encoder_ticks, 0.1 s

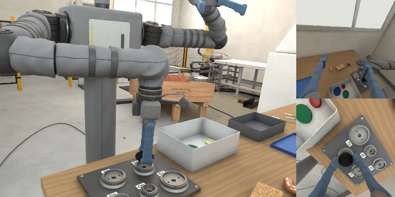R joints 80 27 -89 100 -134 107 -23, 502 -72 68, 0 -1 -100, 88 -48 0, 52. L joints 75 72 -31 142 -131 84 21, 470 216 485, 85 -40 -34, -44 -90 -3, 124. Camera 960 -400 388, -79 56 -27, 56 82 6
2954,2354,1035,3181,526,3267,1788,52,2904,2864,1694,3663,561,3000,2285,124

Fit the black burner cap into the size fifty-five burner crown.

2930,2355,1031,3176,514,3242,1795,43,2904,2864,1694,3663,561,3000,2285,124
